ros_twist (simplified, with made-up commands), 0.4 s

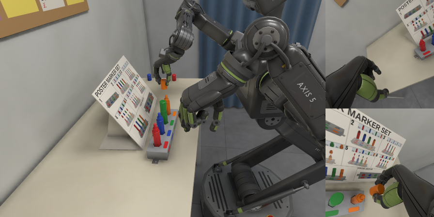R 431 -43 197, 0 -1 -100, 76 -65 1, 21, tips 14 28 124, 24 63 125, 7 64 125, -10 43 56, -22 42 51. L 340 431 301, 0 0 -100, -100 9 0, 27, tips 15 -17 125, 15 -75 125, 6 -44 74, -10 -41 66, -21 -39 59. Base. Camera 399 817 599, 5 -85 -53, -100 0 -8

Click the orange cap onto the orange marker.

right_twist: {linear: {x: -0.017, y: 0.053, z: -0.008}, angular: {x: 0.00, y: 0.00, z: 0.00}}
right_gripper: {position: 0.006}
right_thumb: {thumb_x: 0.000, thumb_y: 0.000, thumb_z: 0.000}
right_index: {index_x: 0.000, index_y: 0.000, index_z: 0.000}
right_middle: {middle_x: 0.000, middle_y: 0.000, middle_z: 0.000}
right_ring: {ring_x: 0.000, ring_y: 0.000, ring_z: 0.000}
right_little: {little_x: 0.000, little_y: 0.000, little_z: 0.000}
left_twist: {linear: {x: 0.000, y: -0.001, z: 0.001}, angular: {x: 0.00, y: 0.00, z: 0.00}}
left_gripper: {position: 0.027}
left_thumb: {thumb_x: 0.000, thumb_y: 0.000, thumb_z: 0.000}
left_index: {index_x: 0.000, index_y: 0.000, index_z: 0.000}
left_middle: {middle_x: 0.000, middle_y: 0.000, middle_z: 0.000}
left_ring: {ring_x: 0.000, ring_y: 0.000, ring_z: 0.000}
left_little: {little_x: 0.000, little_y: 0.000, little_z: 0.000}
cmd_vel: {linear: {x: 0.000, y: 0.000}, angular: {z: 0.000}}
